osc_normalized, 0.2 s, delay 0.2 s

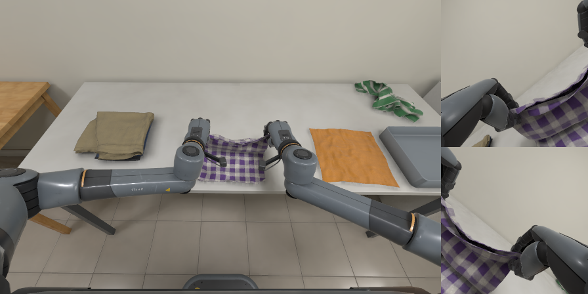R 581 -173 947, 54 3 -84, 84 6 54, 0, tips 17 40 122, 24 56 124, 6 55 123, -13 51 121. L 593 54 947, 54 -2 -84, -84 6 -54, 0, tips 15 -37 124, 24 -50 125, 6 -50 125, -13 -48 121. Base. Head 0 52. Camera 125 0 1464, 62 0 -78, 0 -100 0

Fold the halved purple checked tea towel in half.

[-0.081, 0.013, -0.082, 0.001, -0.067, -0.002, 1.00, 0.000, 0.000, 0.000, 0.000, 0.000, 0.000, 0.000, 0.000, 0.000, 0.000, 0.000, 0.000, -0.082, 0.004, -0.080, -0.014, -0.070, 0.003, 1.00, 0.000, 0.000, 0.000, 0.000, 0.000, 0.000, 0.000, 0.000, 0.000, 0.000, 0.000, 0.000, 0.000, 0.000, 0.000, 0.000, 0.000]
